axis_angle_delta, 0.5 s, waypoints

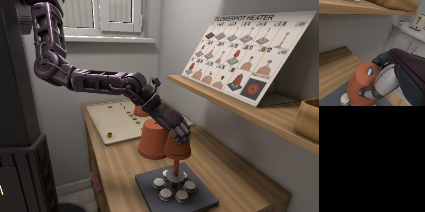R -235 -601 1022, 29 -35 -89, -73 -68 4, 54, tips 13 9 104, 17 76 106, 3 76 105, -10 71 102, -23 73 92. Base. Camera -762 -467 1319, 92 -13 -37, -12 -99 5

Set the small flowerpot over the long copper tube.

position: 0.1 0.0 -5.8; rotation: 0.16 -0.99 0.03 0.8; gripper: 4.0; thumb: 0.0 2.2 -0.4; index: 0.0 -0.6 0.1; middle: 0.1 -1.6 -0.3; ring: 0.0 -0.1 0.0
